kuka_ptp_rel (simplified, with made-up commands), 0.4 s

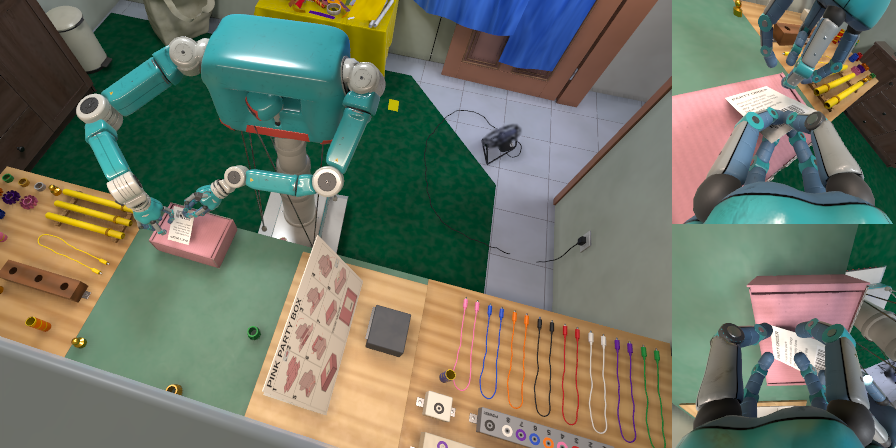R joints 58 58 -55 94 -99 87 96, 486 -296 140, -1 7 -100, -62 78 6, 38, tips 0 -26 123, 26 0 123, 0 26 123, -26 0 123. L joints 57 0 -74 82 3 -43 -141, 428 -232 135, 53 -73 -43, -3 -52 85, 0, tips 0 6 123, 6 0 122, 0 -6 123, -6 0 123. Torso joints 475. Base. Camera 957 350 1253, -46 -8 -88, -19 98 1

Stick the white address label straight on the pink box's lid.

R: PTP_REL {A1 2.11, A2 -8.37, A3 -4.21, A4 -4.21, A5 -5.01, A6 0.77, A7 4.36}
R: GRIP(38.0)
L: PTP_REL {A1 -1.25, A2 -0.54, A3 -1.17, A4 -1.50, A5 1.19, A6 1.00, A7 0.72}
L: SET_ring({ring_x 1.0, ring_y 0.0, ring_z -1.0})
